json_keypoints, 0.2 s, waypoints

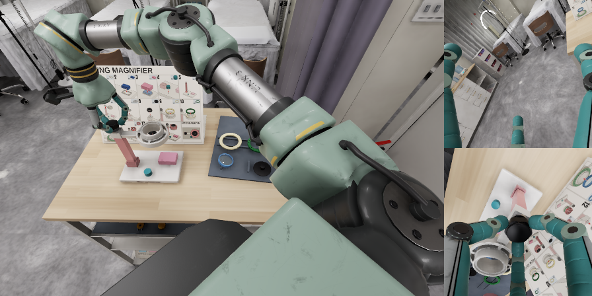R 630 -83 1022, 0 1 -100, 76 -65 0, 30, tips 0 -23 146, 20 12 146, -20 12 146. L 259 476 1121, 96 -27 -10, -28 -94 -19, 142, tips 0 82 147, 71 -41 147, -71 -41 147. Base. Head -40 49. Camera 84 -48 1418, 50 -42 -75, -64 -77 0
{"right": {"points": [629.8, -83.5, 1142.5, 610.9, -66.1, 1022.6, 649.3, -99.0, 1022.4], "thumb": [0.0, -22.7, 145.9], "index": [20.3, 12.1, 146.1], "middle": [-20.4, 11.6, 146.0]}, "left": {"points": [143.8, 508.7, 1132.0, 235.8, 400.1, 1105.4, 281.7, 552.6, 1135.8], "thumb": [0.0, 82.0, 146.6], "index": [71.1, -41.0, 146.5], "middle": [-71.1, -41.0, 146.5]}, "base": [0.0, 0.0, 0.000], "head": [-0.697, 0.851]}

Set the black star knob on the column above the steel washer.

{"right": {"points": [629.9, -83.8, 1137.2, 616.8, -71.4, 1017.2, 643.8, -94.5, 1017.1], "thumb": [0.0, -13.2, 141.9], "index": [8.2, 4.0, 140.8], "middle": [-7.6, 5.3, 140.8]}, "left": {"points": [143.7, 508.7, 1132.0, 235.7, 400.1, 1105.2, 281.7, 552.5, 1136.0]}}
